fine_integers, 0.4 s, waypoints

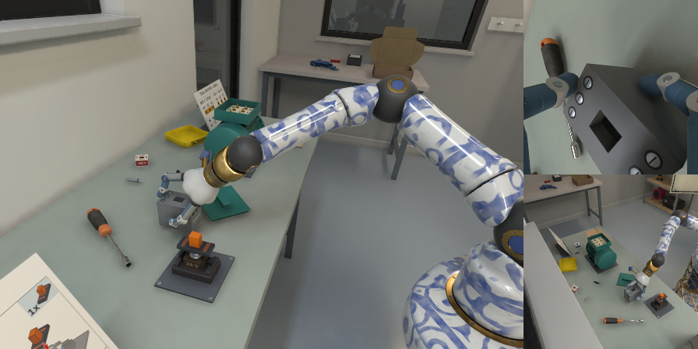R 607 -425 60, 61 -38 -70, -58 38 -71, 60, tips 0 -39 146, 31 19 146, -34 21 146. Base. Camera 608 251 536, -27 -82 -50, -96 28 6
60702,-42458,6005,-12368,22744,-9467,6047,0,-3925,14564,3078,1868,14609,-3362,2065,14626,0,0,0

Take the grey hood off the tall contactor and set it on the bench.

60702,-42458,4405,-12364,22752,-9485,4663,0,-3269,14415,2141,1327,14306,-2453,1471,14362,0,0,0
